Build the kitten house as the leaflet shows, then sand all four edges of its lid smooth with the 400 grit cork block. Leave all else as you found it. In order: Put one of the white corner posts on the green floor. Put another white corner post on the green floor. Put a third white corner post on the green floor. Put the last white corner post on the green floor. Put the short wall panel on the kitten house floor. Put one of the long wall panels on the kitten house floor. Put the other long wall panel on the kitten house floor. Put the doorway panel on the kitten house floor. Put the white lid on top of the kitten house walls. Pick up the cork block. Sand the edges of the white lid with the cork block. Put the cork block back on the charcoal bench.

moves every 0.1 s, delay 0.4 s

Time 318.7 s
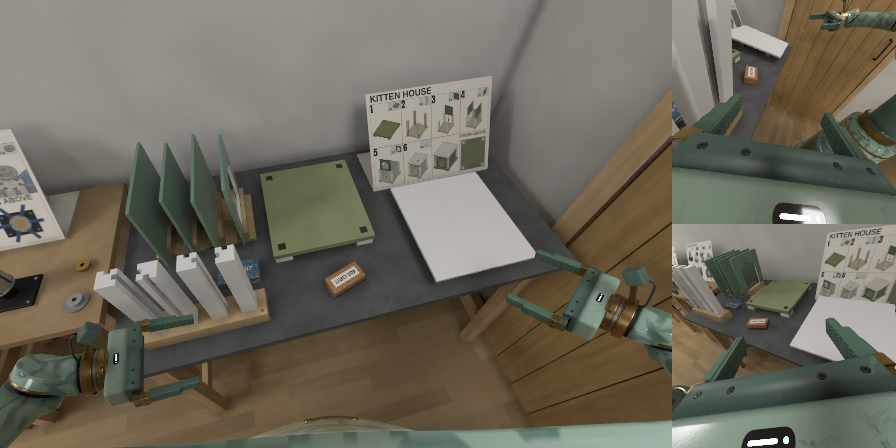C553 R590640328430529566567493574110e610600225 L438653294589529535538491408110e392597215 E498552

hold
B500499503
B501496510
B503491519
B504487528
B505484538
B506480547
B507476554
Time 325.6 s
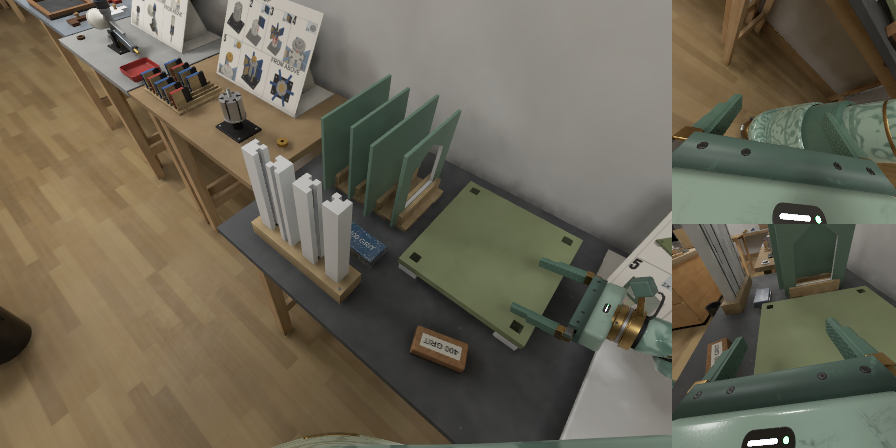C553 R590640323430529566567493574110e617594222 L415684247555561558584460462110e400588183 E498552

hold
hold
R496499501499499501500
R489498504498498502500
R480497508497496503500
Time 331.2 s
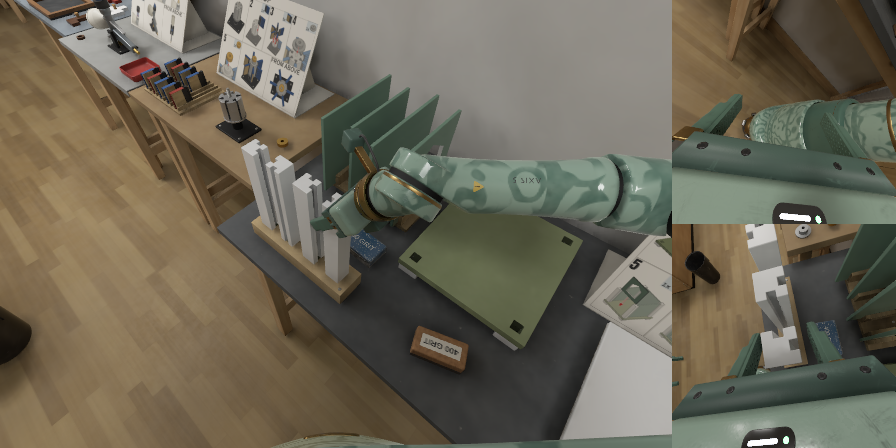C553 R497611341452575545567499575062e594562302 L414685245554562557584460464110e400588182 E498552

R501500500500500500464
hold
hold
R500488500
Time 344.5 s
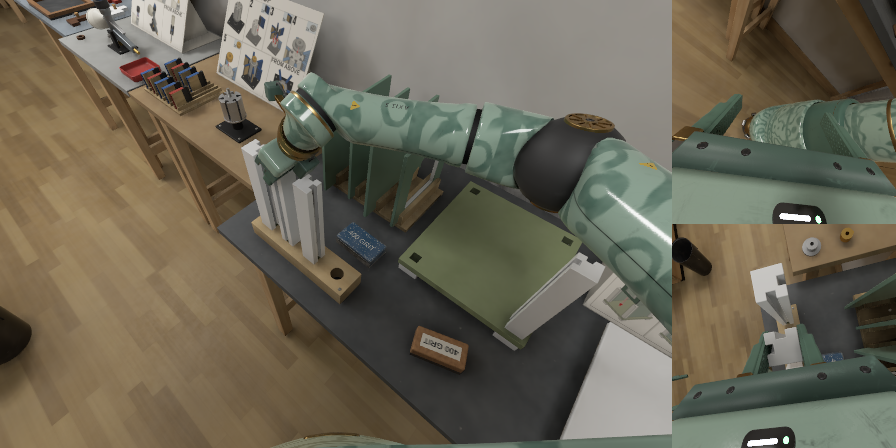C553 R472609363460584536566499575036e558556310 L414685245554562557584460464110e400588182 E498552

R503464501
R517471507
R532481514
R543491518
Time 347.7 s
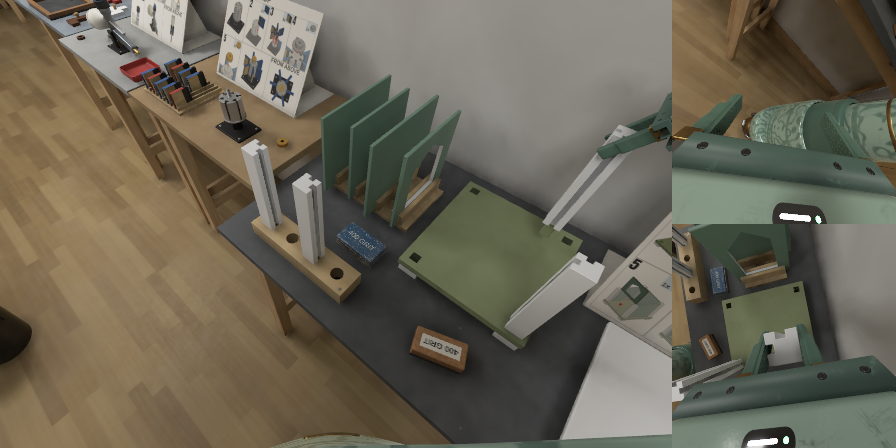C553 R621591363460585536566499575036e631544272 L414685245554562557584460464110e400588182 E498552

R503514499
R500509499
hold
hold
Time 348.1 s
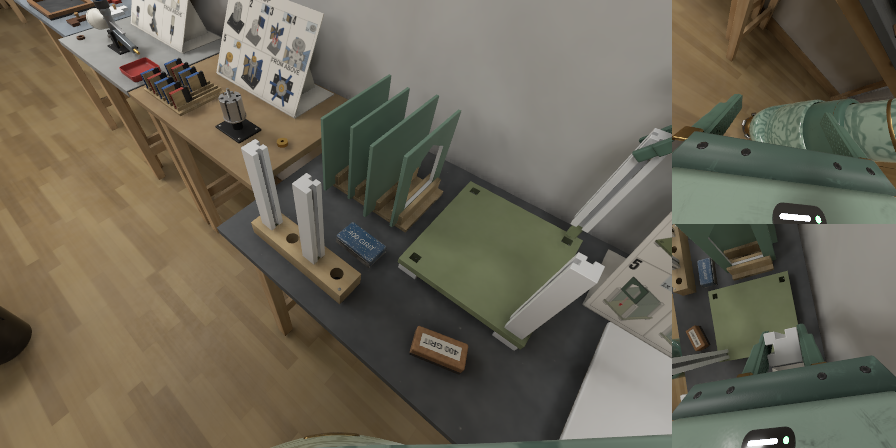C553 R632594364460585536566499575036e628545275 L414685245554562557584460464110e400588182 E498552

hold
hold
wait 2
R499499500
hold
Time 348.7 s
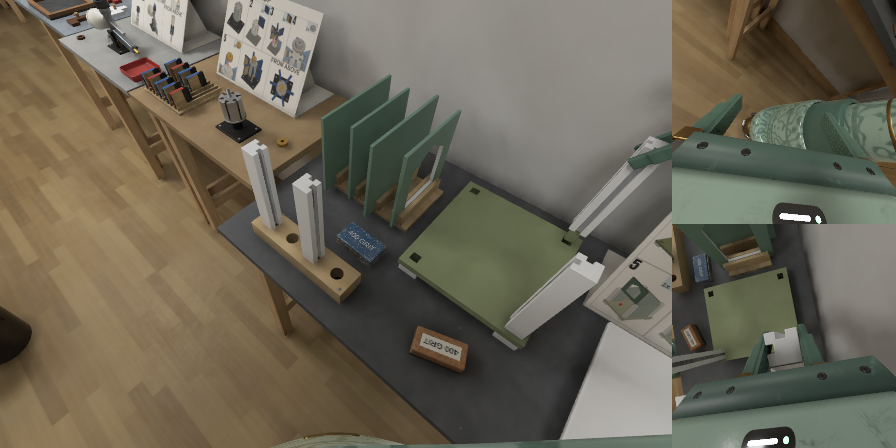C553 R632598364461585536566499575036e628546276 L414685245554562557584460464110e400588182 E498552

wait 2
R500500499
R501502498500501500500
R501504498
R500504499
R500504500
R500504500
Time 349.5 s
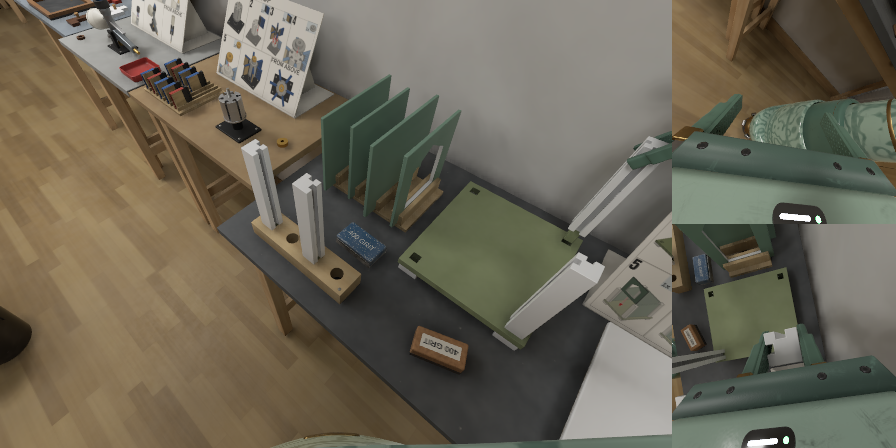C553 R632598364461585536566499575036e628546276 L414685245554562557584460464110e400588182 E498552

R500504499
R500505499
R500505499
R500504500
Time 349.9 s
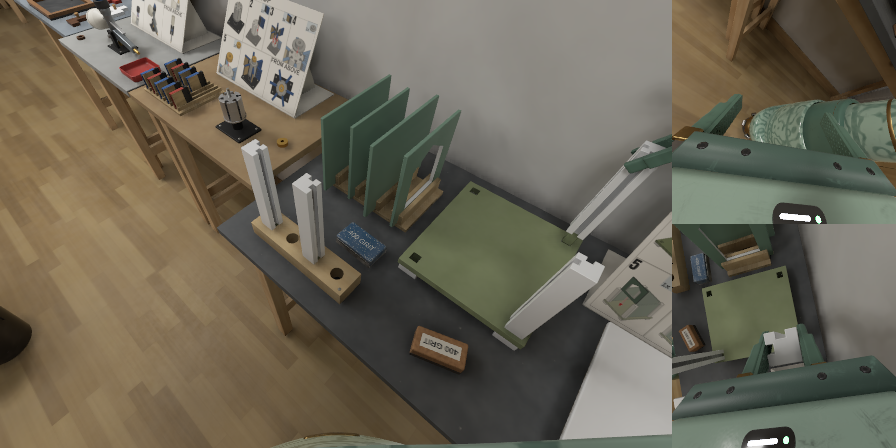C553 R632600363461585536567499574036e628547276 L414685245554562557584460464110e400588182 E498552

R500504500499500500500
R500505499
R500505499
R500504499
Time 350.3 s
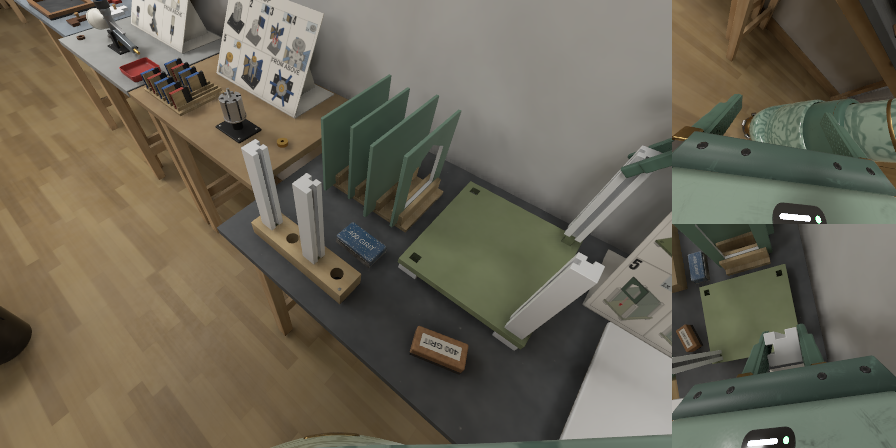C553 R632602363461585536567499574036e628548276 L414685245554562557584460464110e400588182 E498552

R499504499
R499505499
R500504499
R500504499
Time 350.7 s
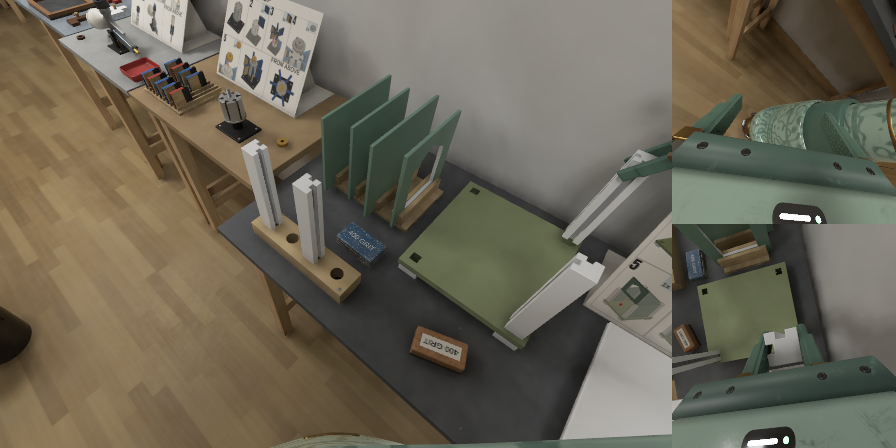C553 R632605363461585536567499574036e627549276 L414685245554562557584460464110e400588182 E498552

R500504499
R500505499
R500505499
R499504499
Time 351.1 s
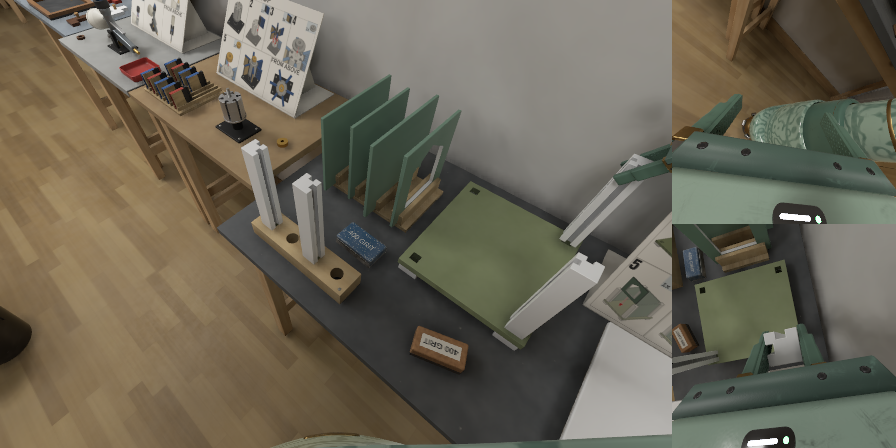C553 R632607363461585536567499574036e627550277 L414685245554562557584460464110e400588182 E498552

R499503499
hold
R500503500
hold
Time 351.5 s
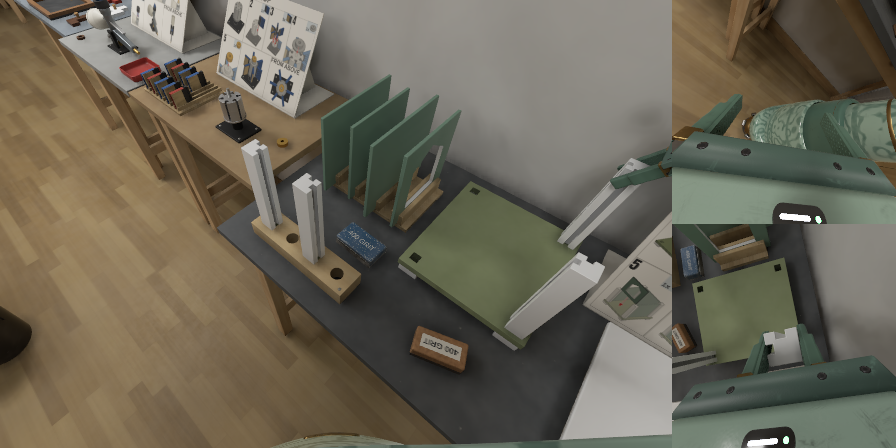C553 R632610363461585536567499574036e626551277 L414685245554562557584460464110e400588182 E498552

hold
R500502499500500500526
R500501499
R500500500
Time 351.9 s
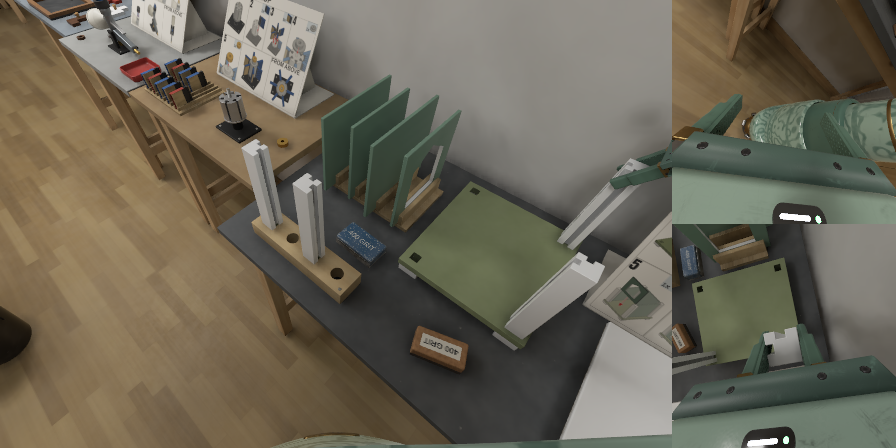C553 R632610364461585536567499574036e626551278 L414685245554562557584460464110e400588183 E498552

R500496500
R500484499
R500470498
R494462497
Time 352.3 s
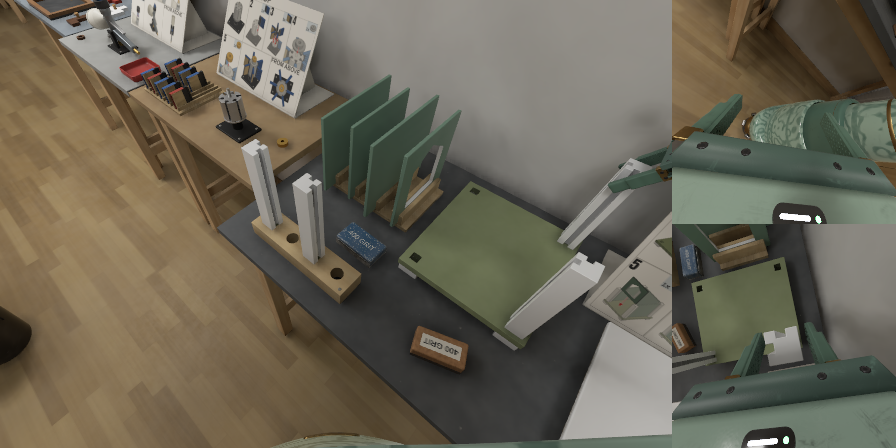C553 R632610363461585536567499574062e626551277 L414685245554562557584460464110e400588182 E498552

R484462496
R468475496500500501500
R453490496e508495484
R447499496501499502500e506497487
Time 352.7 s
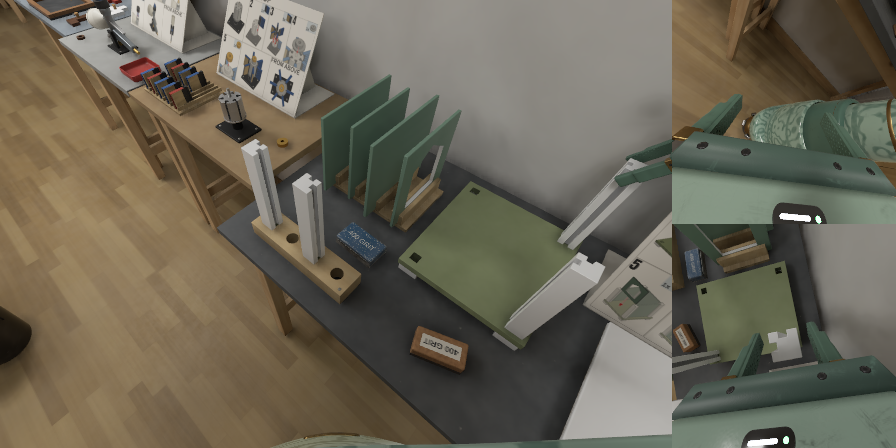C553 R632603363461585536567499574062e628549276 L414685245554562557584460464110e400588182 E498552

R446500495
R445500495501500502500
R445500495
R445500496501500502500
